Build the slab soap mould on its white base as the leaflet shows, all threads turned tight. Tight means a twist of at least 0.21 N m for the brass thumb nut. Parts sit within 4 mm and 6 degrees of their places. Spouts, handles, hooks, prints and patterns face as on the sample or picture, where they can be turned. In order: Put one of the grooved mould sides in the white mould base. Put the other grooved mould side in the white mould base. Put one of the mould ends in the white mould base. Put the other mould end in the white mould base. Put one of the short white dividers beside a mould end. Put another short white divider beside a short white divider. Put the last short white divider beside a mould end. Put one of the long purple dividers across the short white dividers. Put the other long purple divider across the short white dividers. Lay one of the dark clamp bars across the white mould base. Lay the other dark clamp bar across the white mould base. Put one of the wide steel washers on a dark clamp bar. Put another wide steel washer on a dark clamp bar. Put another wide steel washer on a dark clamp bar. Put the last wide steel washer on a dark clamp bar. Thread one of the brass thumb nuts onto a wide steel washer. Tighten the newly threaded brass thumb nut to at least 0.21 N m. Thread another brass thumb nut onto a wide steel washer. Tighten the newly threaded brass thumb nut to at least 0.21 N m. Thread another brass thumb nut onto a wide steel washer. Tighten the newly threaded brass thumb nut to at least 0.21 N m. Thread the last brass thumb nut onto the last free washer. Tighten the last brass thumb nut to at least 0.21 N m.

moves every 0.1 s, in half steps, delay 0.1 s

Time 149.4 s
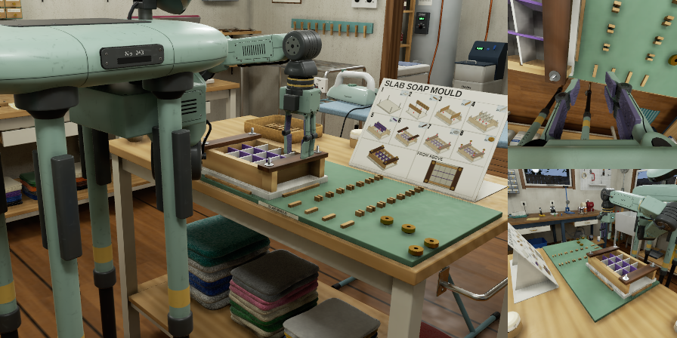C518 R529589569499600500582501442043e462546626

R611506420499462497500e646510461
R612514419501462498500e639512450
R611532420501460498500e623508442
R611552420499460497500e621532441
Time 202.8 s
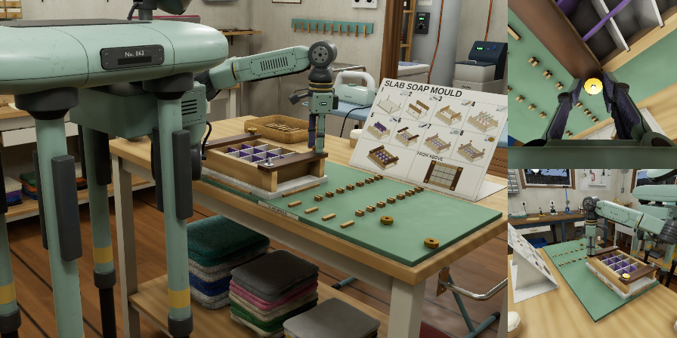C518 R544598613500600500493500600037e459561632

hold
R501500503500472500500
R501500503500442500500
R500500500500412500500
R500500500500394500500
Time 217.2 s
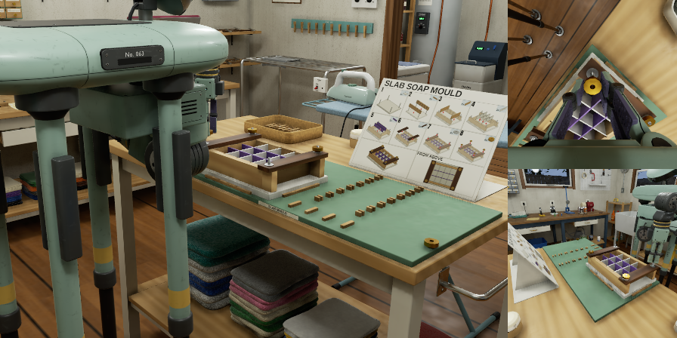C518 R467592632500600500513500599027e388552593

R490504501
R496506500e496510502
R500508500
R502508501
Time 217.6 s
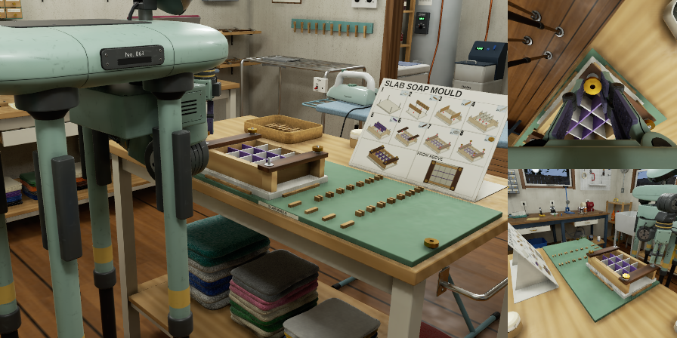C518 R465593632500600500513500599027e387554592

R500508500
hold
hold
hold
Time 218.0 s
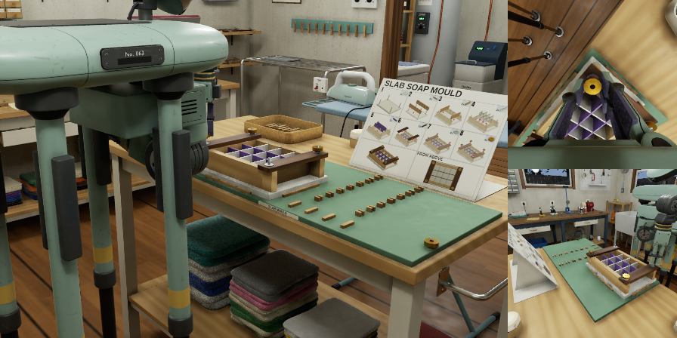C518 R465595632500600500513500599027e387555593

R500506500
R500512500
R500516500
R500514500498506499500
R500510500498530499500
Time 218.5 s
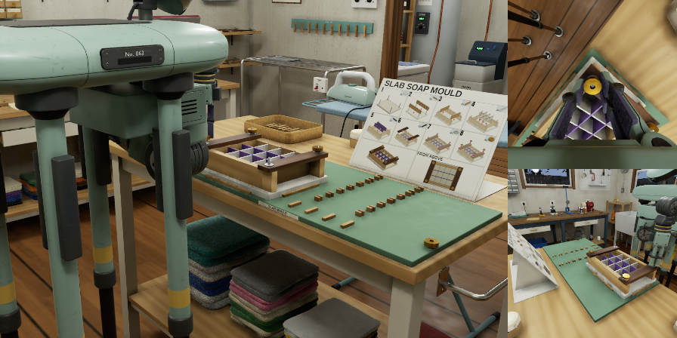C518 R465596632500600500513500599027e386556593

R500504500500560500500e499512506
R500504500500592500500e499516509
R500504500500614500500e500508504
R502504501500626500500e501504503
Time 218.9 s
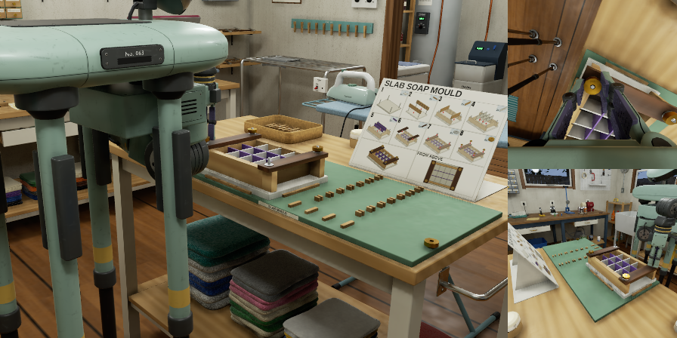C518 R465597633500600500548500588026e386558594

R502504501500628500500e501506503
R502502501500628500500e501504503
R502502501500626500500e500498500
R500502500500626500500e499504502
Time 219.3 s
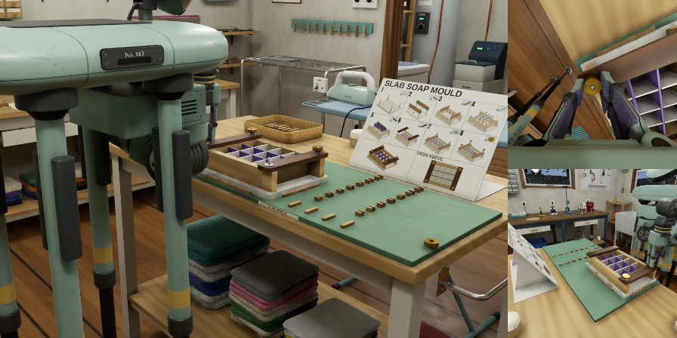C518 R465597633500600500598500519026e386559595

R501502498500626500500e500502500
R501502498500628500500e501496498
R501502498500624500500e500500500
R501502498500626500500e501504503
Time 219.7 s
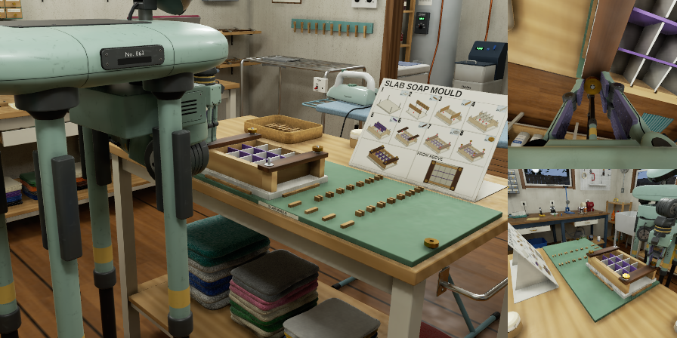C518 R465597633500600500577500436026e386559594

R501502498500628500500e500500500
R501502498500626500500e501496498
R501502498500628500500e499504502
R501502498500628500500e500502500
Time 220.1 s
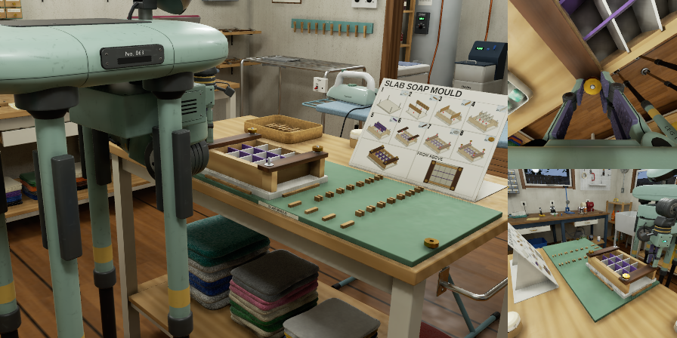C518 R465597633500600500500500400026e386559594

R498502499500626500500e499498497
R498502499500626500500e500502500
R498502499500624500500e498502499
R498500499500626500500e499498497
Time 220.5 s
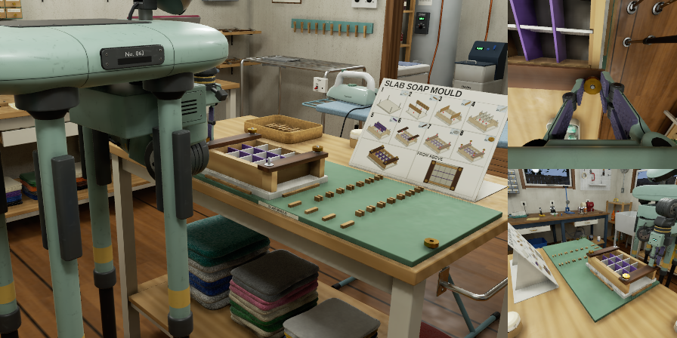C518 R465597632500600500430500429026e386559594

R498500499500626500500e500502500
R498500499500626500500e499506502
R500500500500624500500e500498500
R500500500500608500500e499502502
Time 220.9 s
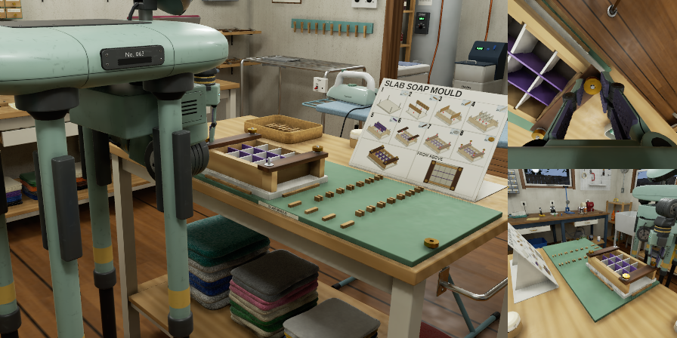C518 R465597632500600500402500519026e386559595

R500500500500582500510
R500500500500548500500
hold
hold
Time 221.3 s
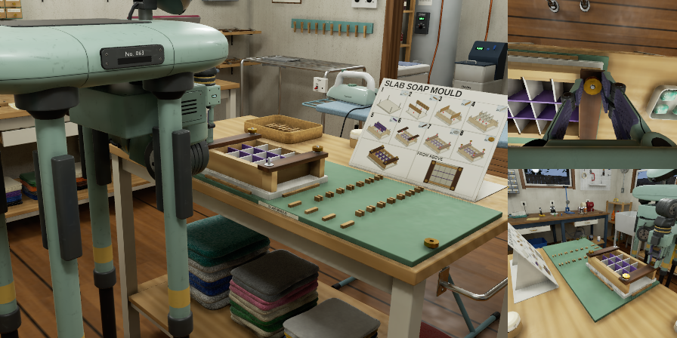C518 R465598632500600500430500571033e386562596

R500500500500500500500
hold
hold
R500500500500472500500
R500500500500440500500e499464478
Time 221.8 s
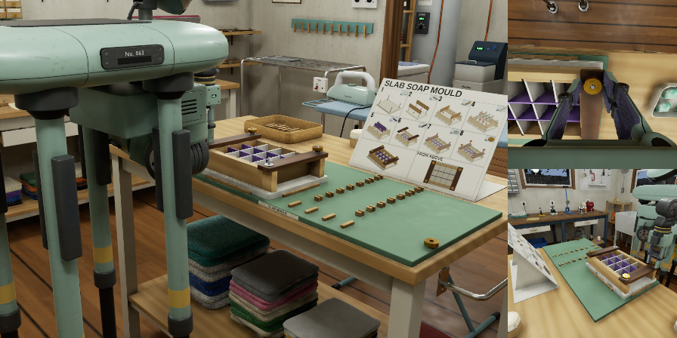C518 R465597632500600500430500572037e386562596

R500498500500408500500
R500498500500390500500
R500500500500380500500e503468480
R499500502500378500500e499496497
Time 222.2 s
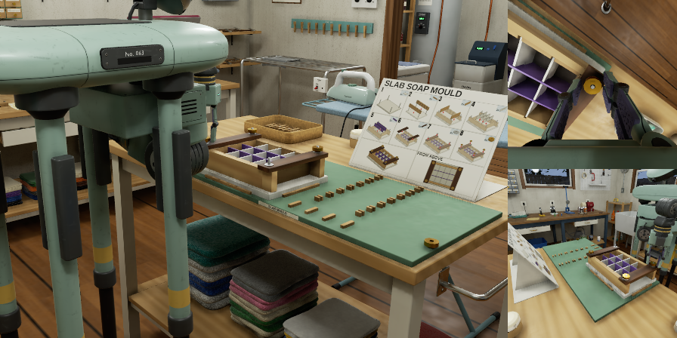C518 R465597632500600500401500514037e386553591

R502500501501378498500e497516508
R502500501501376498500e498508503
R500500500500376500500e500500500
R497500501500378500500e502504504
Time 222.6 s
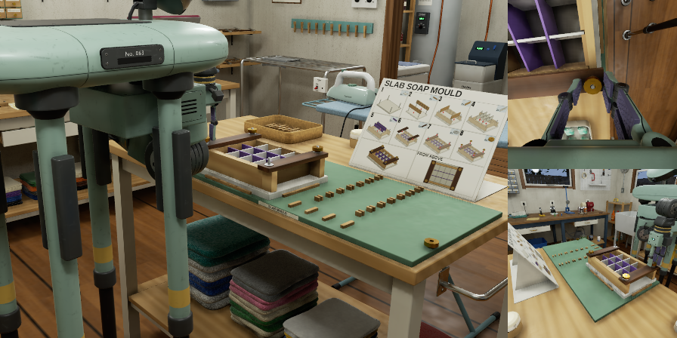C518 R465597632500600500425500434037e386554591

R499500502500378500500e501504503
R500500500500380500500e501496498
R500500500500380500500e500500500
R498500499500378500500e499504502
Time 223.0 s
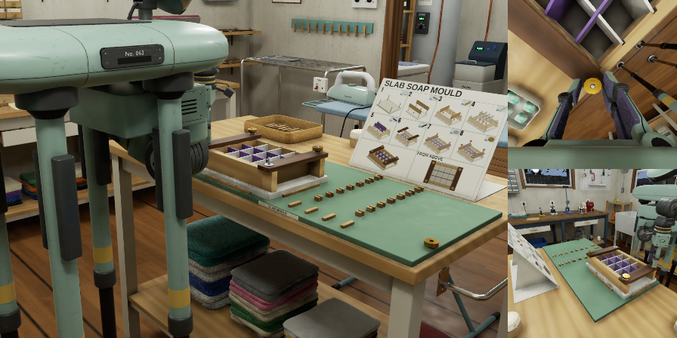C518 R465597633500600500490500401037e386553591

R500500500500378500500e499498497
R500500500500380500500e499496497
R500500500500378500500e499504502
R500500500500376500500e498500499
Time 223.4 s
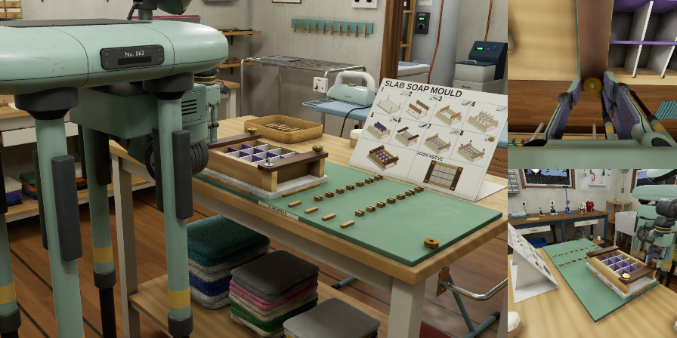C518 R465597633500600500575500434037e386553591

R500502500500376500500e499498497
R501500498500378500500e500500500
R500500500500378500500e499504502
R500500500500382500500e499496497
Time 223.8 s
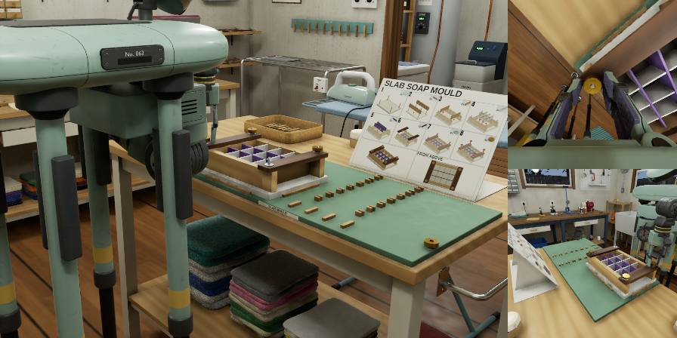C518 R465597632500600500599500515037e386553591

R500500500500396500500e499498497
R501500498500416500463e498500499
R500500500500452500500
R500500500500490500500
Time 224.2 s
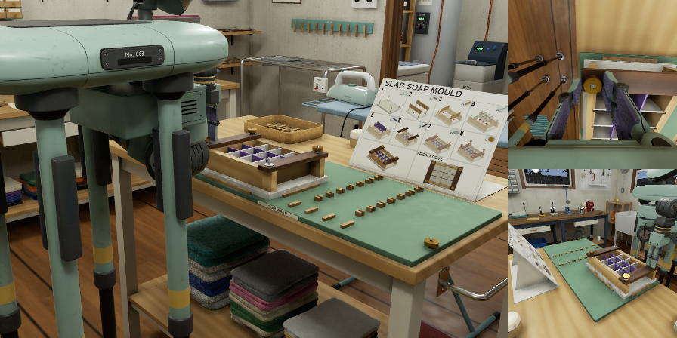C518 R465597632500600500568500573033e386553591

R500500500500528500500
R500500500500560500500e498536522
R500500500500590500500e498538522
R498500499500610500500e500524514
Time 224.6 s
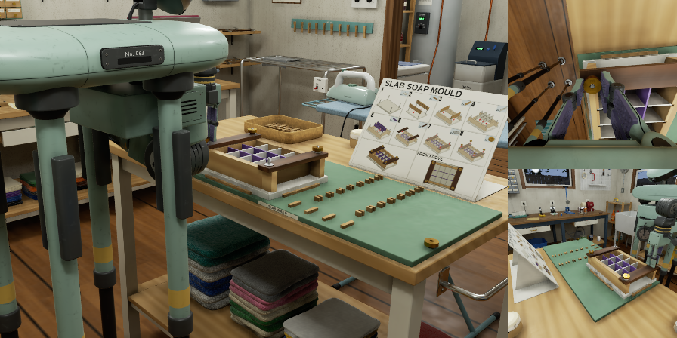C518 R465597632500600500584500554027e386556593

R500500500500622500500e501504503
R500500500500622500500e501496498
R500500500500622500500e500500500
R500500500500624500500e500500500
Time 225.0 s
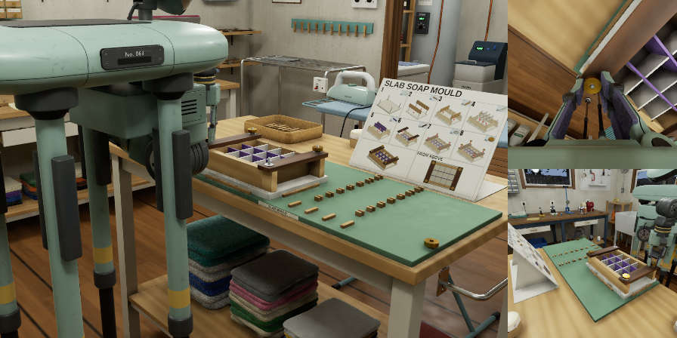C518 R465597632500600500596500472027e386559594

R500500500500620500500e501496498
R500500500500622500500e500498500
R500500500500622500500e501502503
R500500500500624500500e501496498
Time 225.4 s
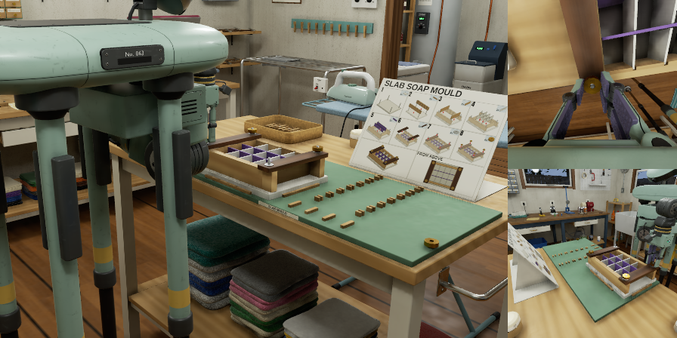C518 R465597633500600500543500410027e386559594

R500500500500624500500e501506503
R500500500500622500500e500508504
R500500500500624500500e500498500
R500500500500622500500e500498500
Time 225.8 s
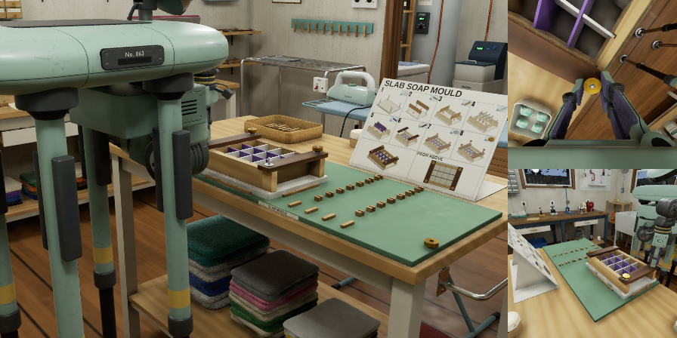C518 R465598633500600500458500409027e386560595

R501500498500622500500e499504502
R501500498500624500500e501496498
R501500498500622500500e499496497
R501500498500620500500e500500500
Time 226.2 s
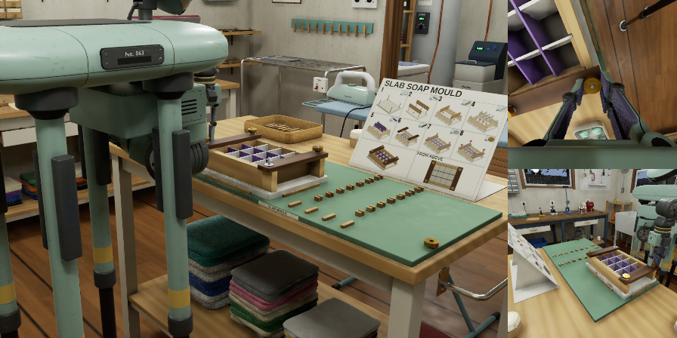C518 R465598633500600500404500472027e386559595

R501500498500624500500e498500499
R501500498500622500500e500512507
R501500498500604500500
R501500498500582500510e500526514
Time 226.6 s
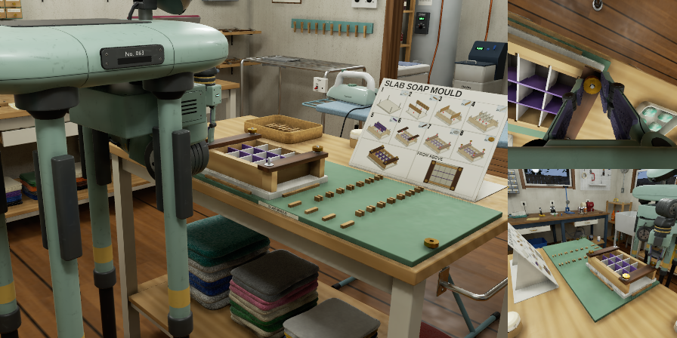C518 R465598633500600500415500553027e386560595

R501500498500548500500
hold
R500500500500504500500
hold
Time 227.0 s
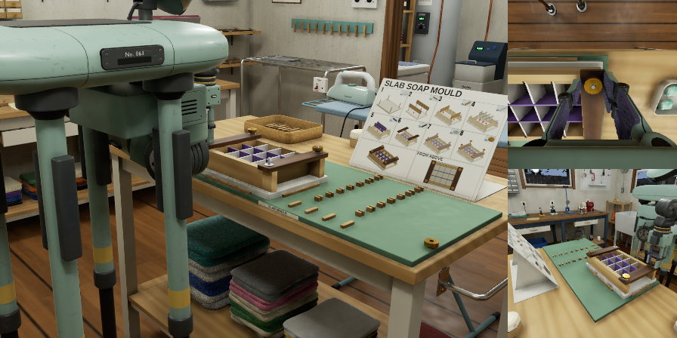C518 R465598632500600500434500575037e386563597

hold
R500500500500470500500e498478487
R500500500500438500500
R500500500500408500500
R500500500501388498500
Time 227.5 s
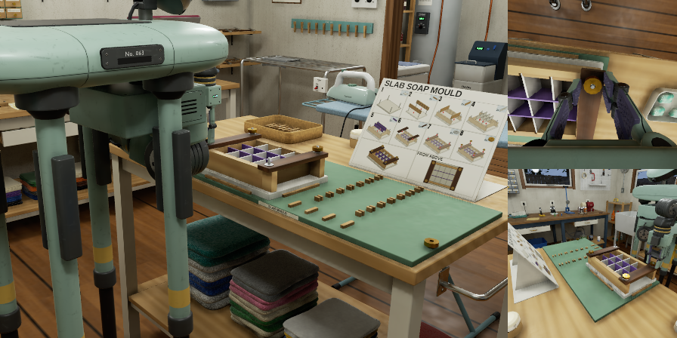C518 R465598632499600500421500561037e386560595

R499500502501378498500e500466477
R500498500500376500500e498490492
R499500502500374500500e499502502
R499500502500376500500e499498497
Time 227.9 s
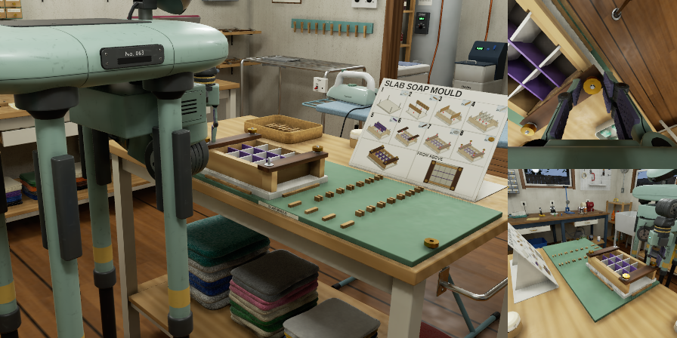C518 R465598632500600500401500483037e386553591

R500500500500378500500e498500499
R500500500500376500500e499504502
R500500500501376498500e499498497
R500500500501376498500e500496496
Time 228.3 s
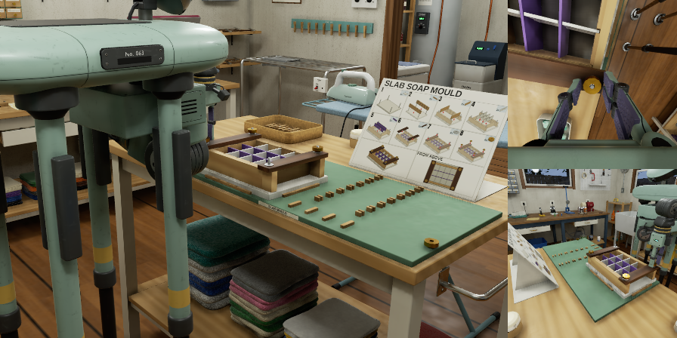C518 R465598633500600500449500414037e386553591

R500500500500378500500e500500500
R500500500500374500500e500500500
R500500500500374500500e500500500
R498500499500376500500e499506502
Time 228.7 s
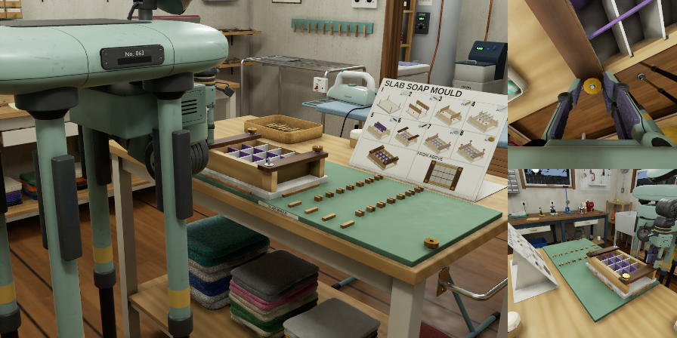C518 R465598633500600500533500406037e386553591

R500500500500374500500e499510506
R500500500500378500500e500500500
R500500500500376500500e499494497
R500500500500376500500e498500499
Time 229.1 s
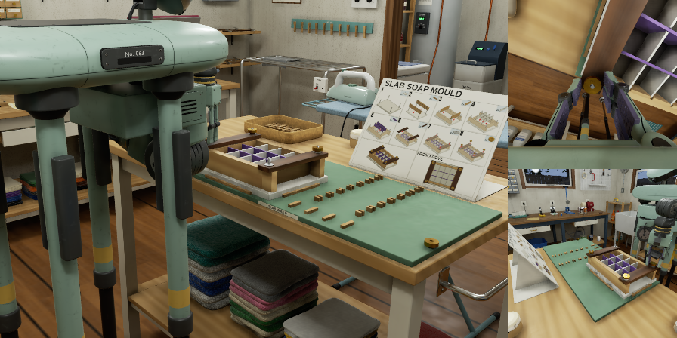C518 R465598633500600500594500465037e386553591

R500500500500376500500e500500500
R500500500500380500500e500496496
R500500500500392500500e499504502
R500500500500412500463e499502502
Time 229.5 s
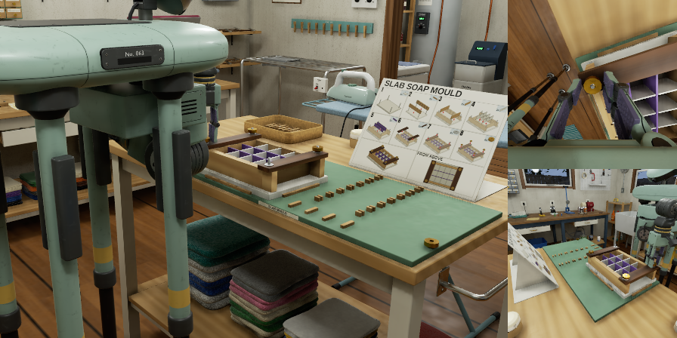C518 R465598632500600500592500539037e386553590

R500500500500452500500
R501500498500488500500
R501500498500530500500
R501500498500562500500
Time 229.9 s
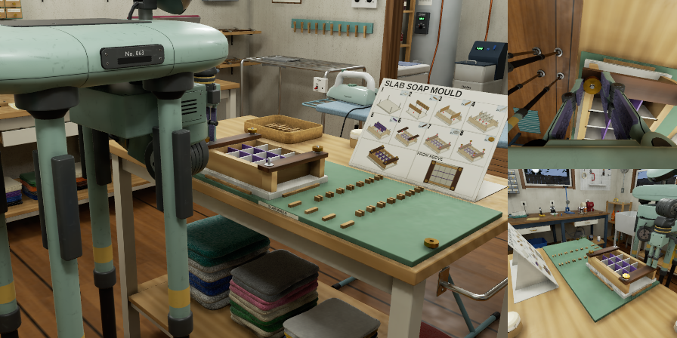C518 R465598633500600500562500578028e386553591

R498500499500592500500e497536520
R500500500500612500500e498528515
R500500500500620500500e500508504
R500500500500626500500e501496498
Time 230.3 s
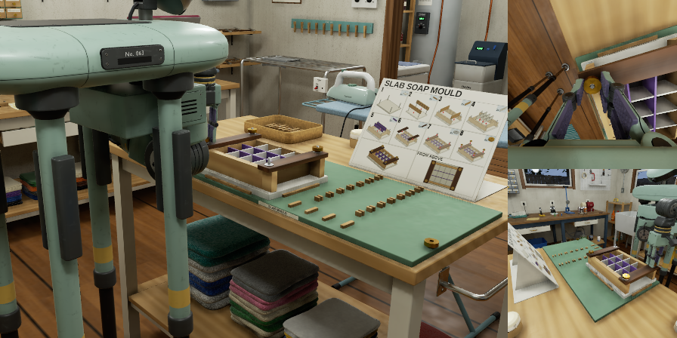C518 R465598633500600500595500532027e386559594

R500500500500624500500e501504503
R500500500500626500500e501504503
R500500500500624500500e501504503
R500500500500624500500e501504503
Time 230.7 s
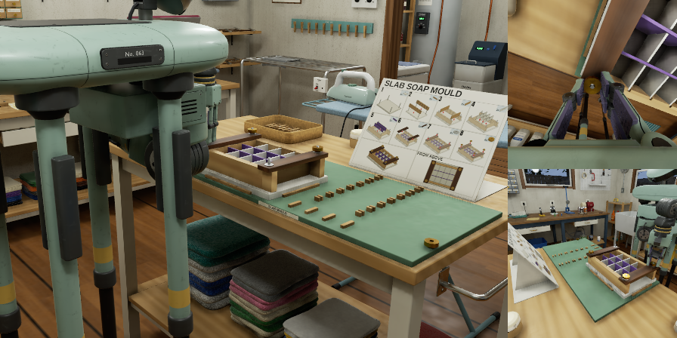C518 R465598632500600500585500447027e386559594

R500500500500624500500e502500501
R500500500500626500500e501496498
R500500500500622500500e502500501
R500500500500626500500e501502503
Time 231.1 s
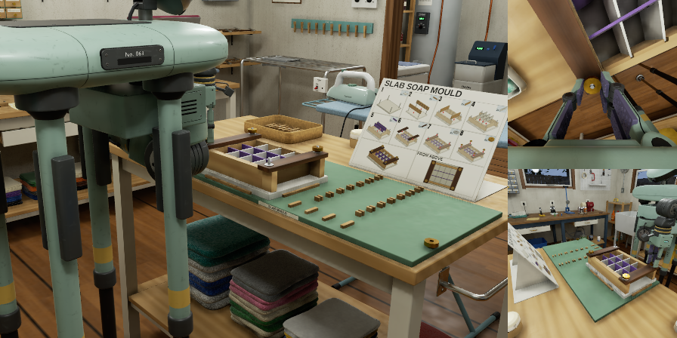C518 R465598633500600500525500403027e386559594

R500500500500626500500e501494498
R500500500500626500500e500498500
R500500500500624500500e501502503
R500500500500626500500e500498500
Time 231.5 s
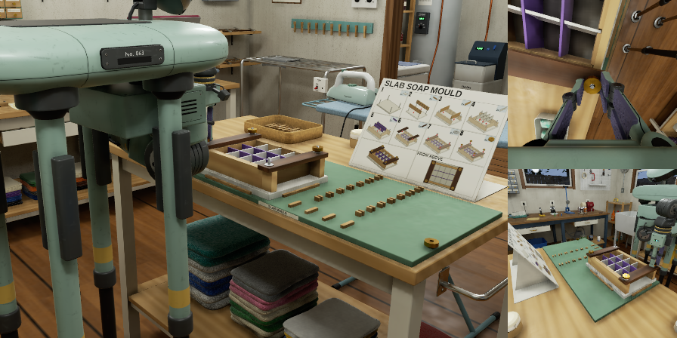C518 R465598633500600500434500425027e386559594

R501500498500626500500e499496497
R501500498500626500500e500502500
R501500498500624500500e500500500
R501500498500620500500e499516509
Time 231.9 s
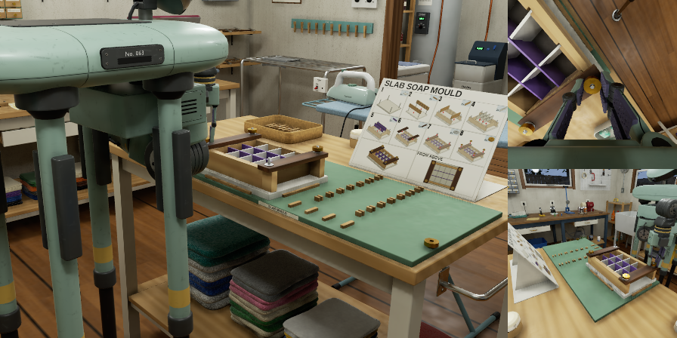C518 R465598633500600500400500504027e386559595

R501500498500604500500
R501500498500586500510e499526513
R501500498500548500500
hold
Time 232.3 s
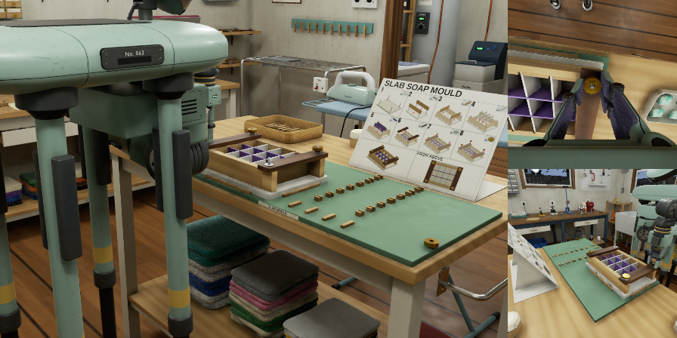C518 R465598633500600500428500570027e386563597

hold
hold
hold
R500500500500474500500e497480486
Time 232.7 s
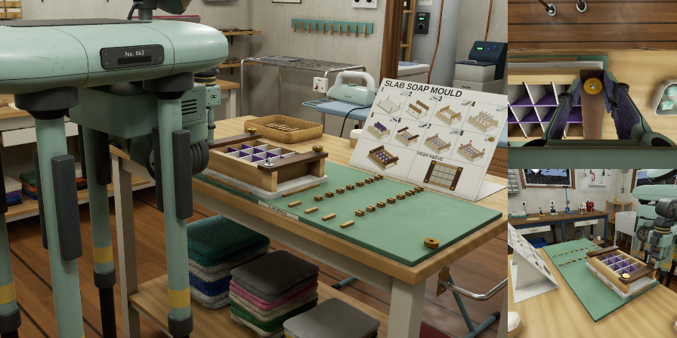C518 R465598632500600500434500575037e386563597

R499500502500442500500
R499498502500412500500
R500500500501396498500
R500500500501388498500e499470478
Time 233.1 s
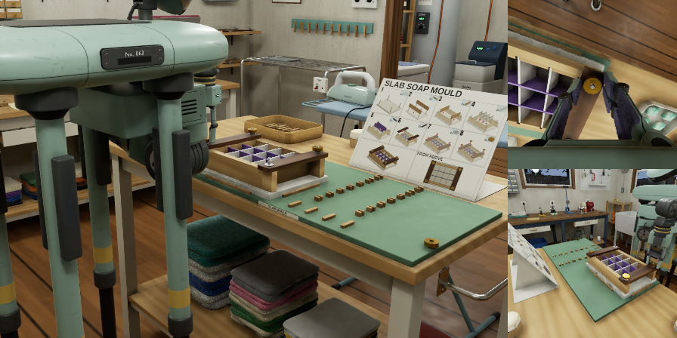C518 R465598633500600500408500540037e386558594

R498500499500382500500e502476485
R500500500500384500500e502492497
R500500500500382500500e499504502
R500500500500386500500e499510506
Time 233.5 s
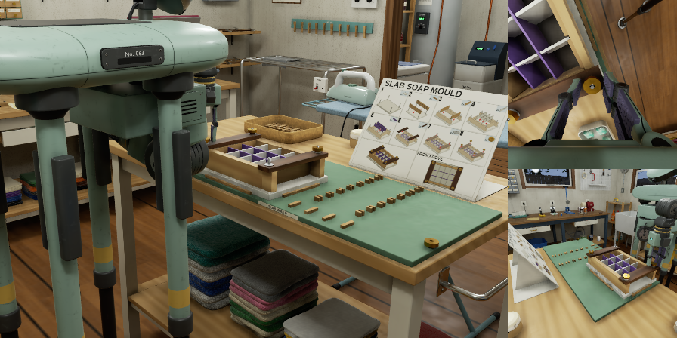C518 R465598632500600500408500460037e386552590

R499500502500384500500e500500500
R500500500500382500500e500500500
R500500500500382500500e499504502
R500500500500384500500e499498497
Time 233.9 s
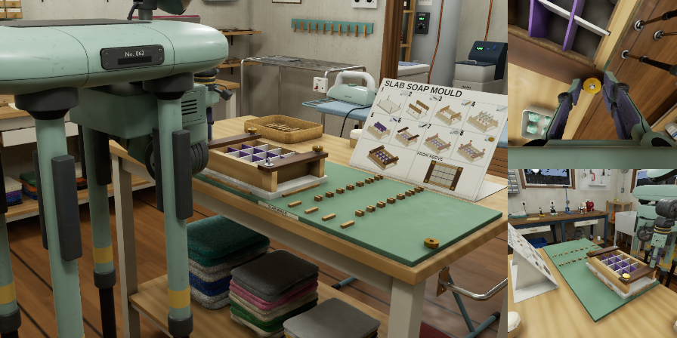C518 R465598632500600500467500406037e386553591

R500500500500386500500e499498497
R500500500500384500500e499504502
R500500500500384500500e498498499
R500500500500384500500e498500499
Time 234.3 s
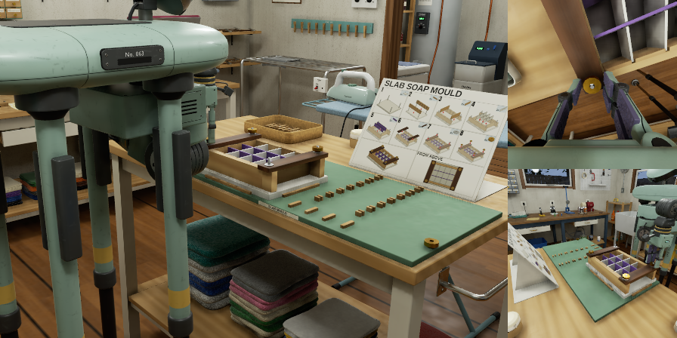C518 R465598632500600500546500411037e386553591

R500500500502384501500e499504502
R500500500500382500500e499498497
R500500500500382500500e499498497
R498500499500384500500e499504502
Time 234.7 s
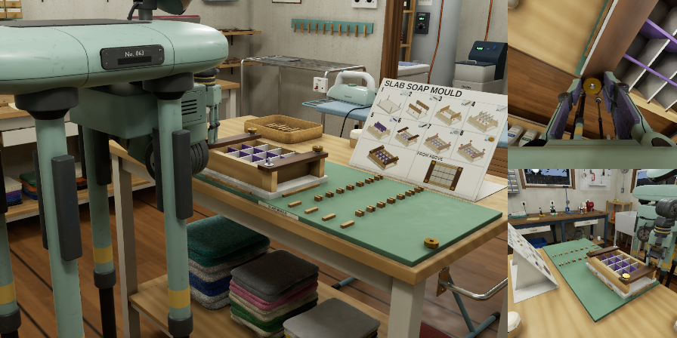C518 R465598633500600500596500473037e386553591

R500500500500384500500e499498497
R500500500500384500500e501496498
R500500500500386500500e499502502
R500500500500398500500e498506503
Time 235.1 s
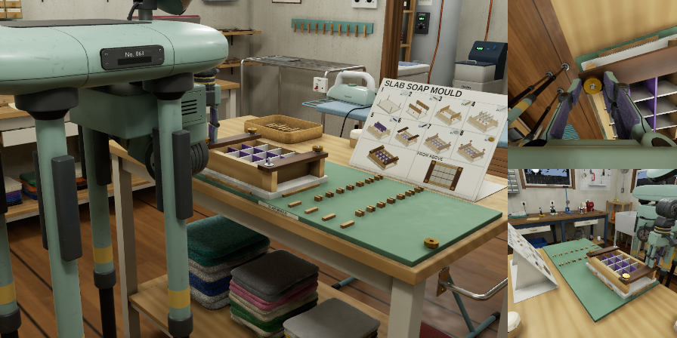C518 R465598632500600500586500551037e386553590

R500500500500418500463
R501500498500456500500
R500500500500490500500
R500500500500526500500
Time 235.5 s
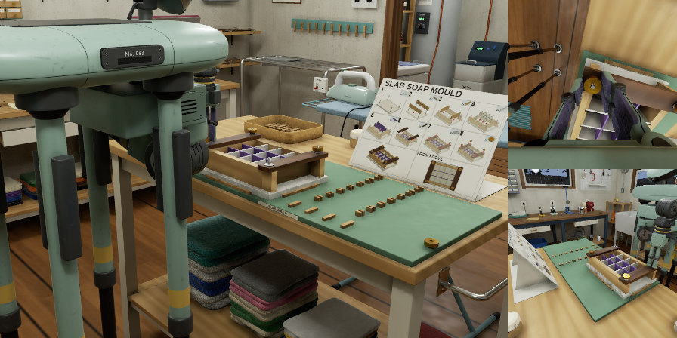C518 R465598632500600500553500585028e386551590

R500500500500556500500
R500500500500586500500
R500500500500604500500e498538522
R500500500500614500500e499524513
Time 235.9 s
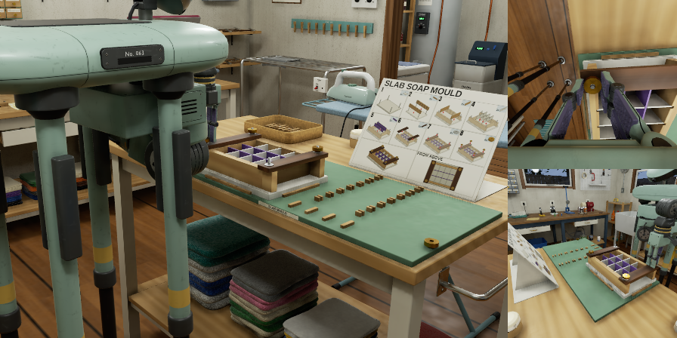C518 R465598632500600500584500554027e386556593

R500500500500616500500e501504503
R500500500500614500500e501496498
R500500500500616500500e501504503
R500500500500616500500e501504503
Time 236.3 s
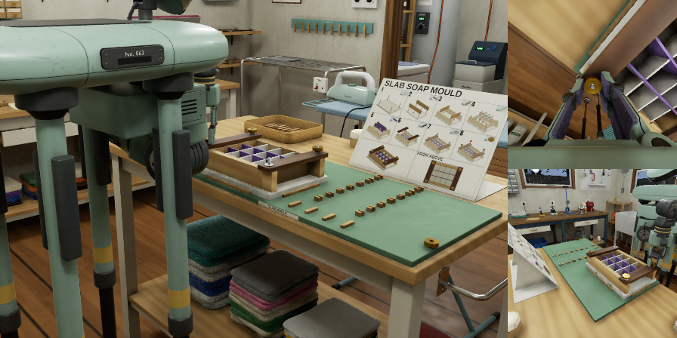C518 R465598633500600500599500487027e386559594

R500500500500616500500e500508504
R500500500500614500500e502500501
R500500500500616500500e500492496
R500500500500616500500e501496498
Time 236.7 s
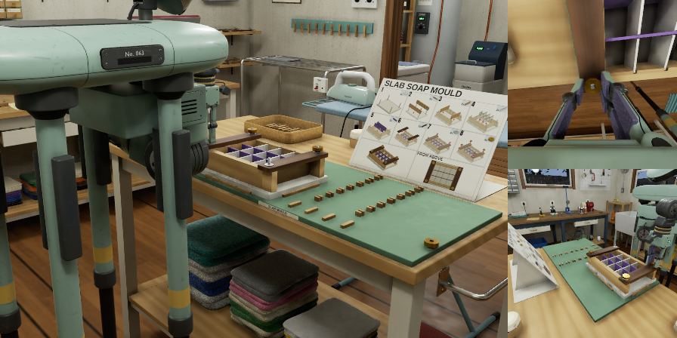C518 R465598633500600500550500413027e386560595

R500500500500616500500e502502504
R500500500500618500500e501502503
R500500500500614500500e500498500
R500500500500616500500e501496498
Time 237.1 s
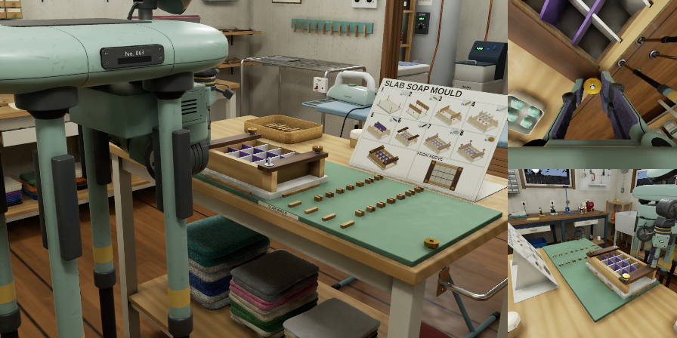C518 R465598633500600500471500404027e386559595

R500500500500614500500e501496498
R500500500502616501500e501504503
R500500500502614501500e500500500
R500500500500616500500e500494496
